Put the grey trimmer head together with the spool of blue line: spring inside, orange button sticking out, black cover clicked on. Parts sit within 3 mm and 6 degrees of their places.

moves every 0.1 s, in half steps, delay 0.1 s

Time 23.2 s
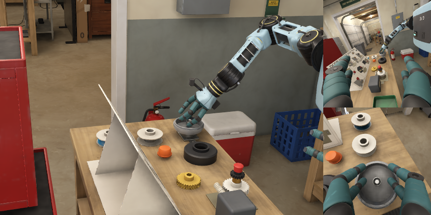C523 R534660599436577500500500600047t519468631i519531631m481532631r481468631e619589654 L599600441460507591589527537112t519566631i519434631m481434631r481566631e692569413

hold
R504494501
R502484501
R492472498
R476462496501500502500t500498500i500502500m500502500r500498500
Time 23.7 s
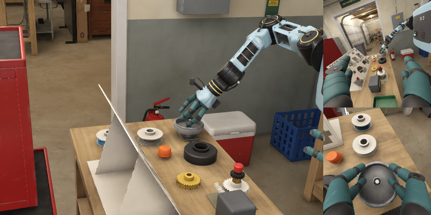C523 R534659599436577500501501600050t519467631i519533631m481533631r481467631e619589654 L598600441460507591589527537112t519566631i519434631m481434631r481566631e692569413

R449464489
R423470479501500504500
R398478473e409548459
R384488469500500506500
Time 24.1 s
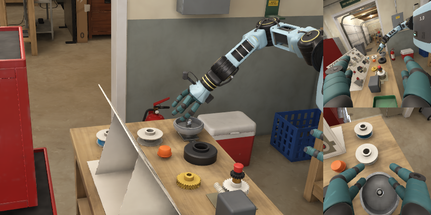C523 R525653597435576500500500600053t519466631i519535631m481535631r481465631e615591653 L599600441460507591589527537112t519566631i519434631m481434631r481566631e692569413

R379490466500500508500
R377494465
R377494465500502508500 L506502502
R377494465
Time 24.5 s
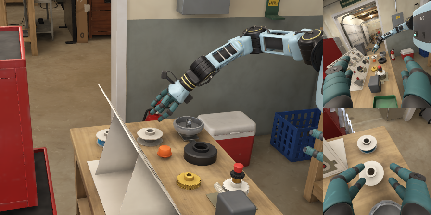C523 R506652592433574500501500600053t519465631i519535631m481535631r481465631e602597646 L598600441460507591589527537112t519566631i519434631m481434631r481566631e692569413

R377494465500502508500
R377496465
R377498465500500508500
R381500466500500508500
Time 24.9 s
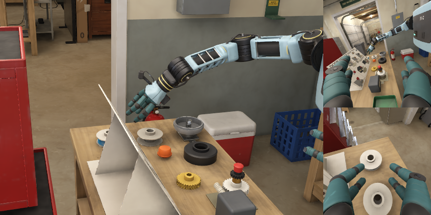C523 R485651587431573501501500600053t519465631i519535631m481535631r481465631e589602634 L598600441460507591589527537112t519566631i519434631m481434631r481566631e693569413

R400508471
R427516478500500506500
R457520489
R481520495
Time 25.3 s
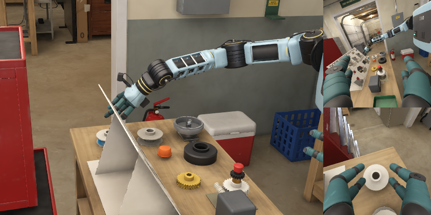C523 R469653582430571501501500600053t519465631i519535631m481535631r481465631e579604620 L598600441460507591589527537112t519566631i519434631m481434631r481566631e693569413

hold
R501508502
hold
hold
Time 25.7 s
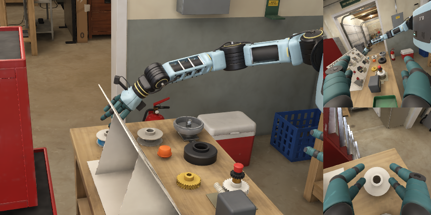C523 R467655582429570501501500600053t519465631i519535631m481535631r481465631e578605616 L599600441460507591589527537112t519566631i519434631m481434631r481566631e693569413

hold
hold
R506508502
R502516501
R500530500
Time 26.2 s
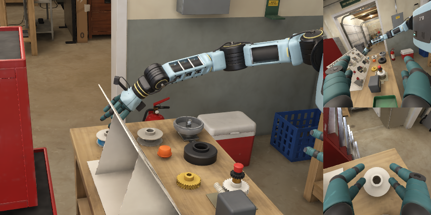C523 R467655582429570501501500600053t519465631i519535631m481535631r481465631e578605616 L599600441460507591589527537112t519566631i519434631m481434631r481566631e693569413

R498540499
R500546500
R502544501
R506534502
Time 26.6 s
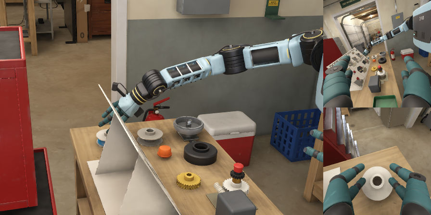C523 R465662581429570501501500600053t519465631i519535631m481535631r481465631e577607612 L598600441460507591589527537112t519566631i519434631m481434631r481566631e693569413

R508524500
hold
hold
hold
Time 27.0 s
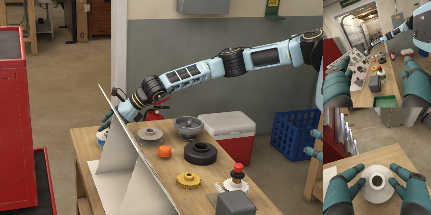C523 R465665581429570501501500600053t519465631i519535631m481535631r481465631e577609610 L599600441460507591589527537112t519566631i519434631m481434631r481566631e693569413

Rt500506500i500494500m500494500r500506500
R508500502t500512500i500488500m500488500r500512500
Rt500512500i500488500m500488500r500512500
Rt500502499i500497499m500497499r500503499
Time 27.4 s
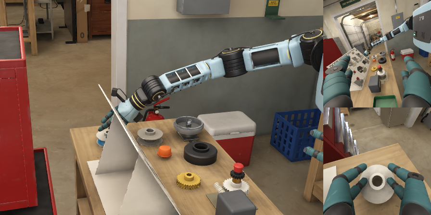C523 R465666581429570501501500600039t519473631i519528631m481528632r481472631e577609610 L599600441460507591589527537112t519566631i519434631m481434631r481566631e693569413

Rt500506498i500491498m500491498r500509498
Rt500508497i500488496m500487496r500513496
Rt500510498i500487497m500485496r500515496
hold
